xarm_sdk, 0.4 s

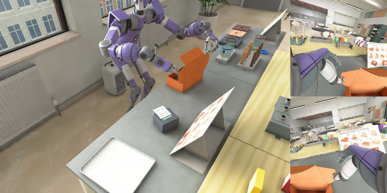R 666 -221 232, 20 69 -70, 98 -21 8, 36, tips 15 21 124, 24 72 125, 6 72 125, -10 40 66. L 665 201 232, 19 -69 -70, -98 -20 -8, 36, tips 15 -21 124, 24 -72 125, 6 -72 125, -10 -40 66. Base. Camera 1370 -1135 925, -58 53 -62, 69 72 -3
right.set_servo_cartesian([665.8, -220.6, 232.2, 173.5, -45.6, 82.6])
right.set_gripper_position(318)
right.move_thumb(15.2, 21.3, 124.0)
right.move_index(23.7, 72.1, 125.5)
right.move_middle(5.7, 72.4, 125.0)
right.move_ring(-9.9, 40.3, 65.6)
left.set_servo_cartesian([665.0, 200.7, 232.3, -173.5, -45.4, -83.3])
left.set_gripper_position(318)
left.move_thumb(14.5, -21.1, 124.4)
left.move_index(23.7, -71.8, 125.3)
left.move_middle(6.2, -72.1, 125.0)
left.move_ring(-10.0, -40.4, 65.8)
base.move(0.0, 0.0, 0.0)

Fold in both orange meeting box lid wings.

right.set_servo_cartesian([669.0, -215.2, 226.2, 174.7, -45.5, 81.7])
right.set_gripper_position(317)
right.move_thumb(15.3, 20.6, 124.0)
right.move_index(23.4, 72.6, 125.1)
right.move_ring(-9.9, 40.3, 65.7)
left.set_servo_cartesian([669.2, 195.1, 226.2, -175.0, -45.4, -82.2])
left.set_gripper_position(322)
left.move_thumb(14.7, -21.3, 124.4)
left.move_index(23.9, -72.1, 125.0)
left.move_ring(-9.3, -40.3, 65.5)
